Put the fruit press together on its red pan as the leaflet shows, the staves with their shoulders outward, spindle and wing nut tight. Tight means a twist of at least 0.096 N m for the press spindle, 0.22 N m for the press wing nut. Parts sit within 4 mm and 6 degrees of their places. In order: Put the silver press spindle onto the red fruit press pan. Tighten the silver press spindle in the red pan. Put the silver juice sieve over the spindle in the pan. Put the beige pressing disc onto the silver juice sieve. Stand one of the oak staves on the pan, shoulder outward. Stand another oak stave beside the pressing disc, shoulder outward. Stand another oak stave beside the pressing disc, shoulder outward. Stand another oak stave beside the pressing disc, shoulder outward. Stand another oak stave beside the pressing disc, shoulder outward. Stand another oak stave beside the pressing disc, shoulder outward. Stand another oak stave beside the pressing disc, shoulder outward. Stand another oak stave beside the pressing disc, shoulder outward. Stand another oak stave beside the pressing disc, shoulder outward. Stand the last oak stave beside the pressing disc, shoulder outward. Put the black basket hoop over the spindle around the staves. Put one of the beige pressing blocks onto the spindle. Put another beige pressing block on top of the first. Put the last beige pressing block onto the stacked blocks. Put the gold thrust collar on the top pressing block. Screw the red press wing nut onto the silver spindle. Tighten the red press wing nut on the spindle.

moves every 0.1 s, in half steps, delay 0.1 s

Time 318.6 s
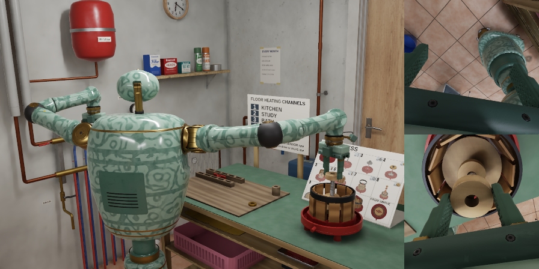C512 R623618607501600500552500415053e558566575 L364601734499600500597501477110e312558685

R500510500
R500508500
R500508500
hold
hold
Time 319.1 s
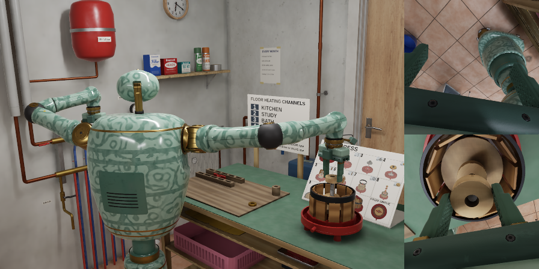C512 R623620607501600500552500415053e558568575 L364601734499600500597501477110e312558685

hold
R500526500
R500550500
R500558500
R500552500e500528496
R500536500
